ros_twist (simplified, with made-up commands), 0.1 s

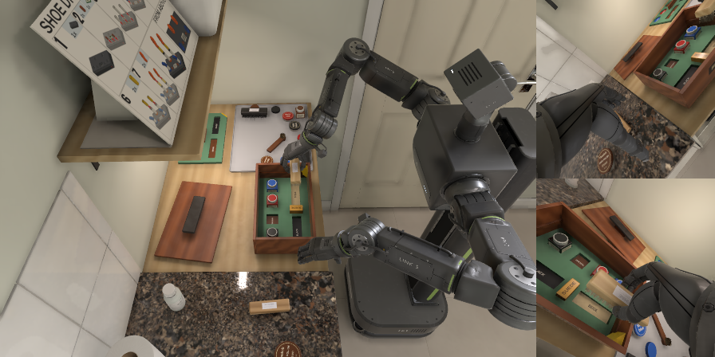R 523 -62 155, -10 2 -99, 99 -1 -10, 29, tips 13 19 104, 20 60 105, 5 61 105, -9 36 47, -19 35 43. L 468 285 191, 0 0 -100, -97 25 0, 81, tips 13 10 103, 18 -89 104, 3 -90 105, -11 -90 102, -24 -88 86. Base. Camera 576 732 1088, 3 -63 -78, -100 -1 -3

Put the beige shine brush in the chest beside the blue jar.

right_twist: {linear: {x: 0.001, y: 0.002, z: -0.222}, angular: {x: 0.00, y: 0.00, z: 0.00}}
right_gripper: {position: 0.014}
right_thumb: {thumb_x: 0.000, thumb_y: 0.000, thumb_z: 0.000}
right_index: {index_x: 0.000, index_y: 0.000, index_z: 0.000}
right_middle: {middle_x: 0.000, middle_y: 0.000, middle_z: 0.000}
right_ring: {ring_x: 0.000, ring_y: 0.000, ring_z: 0.000}
right_little: {little_x: 0.000, little_y: 0.000, little_z: 0.000}
left_twist: {linear: {x: 0.000, y: 0.000, z: 0.000}, angular: {x: 0.00, y: 0.00, z: 0.00}}
left_gripper: {position: 0.081}
left_thumb: {thumb_x: 0.000, thumb_y: 0.000, thumb_z: 0.000}
left_index: {index_x: 0.000, index_y: 0.000, index_z: 0.000}
left_middle: {middle_x: 0.000, middle_y: 0.000, middle_z: 0.000}
left_ring: {ring_x: 0.000, ring_y: 0.000, ring_z: 0.000}
left_little: {little_x: 0.000, little_y: 0.000, little_z: 0.000}
cmd_vel: {linear: {x: 0.000, y: 0.000}, angular: {z: 0.00}}
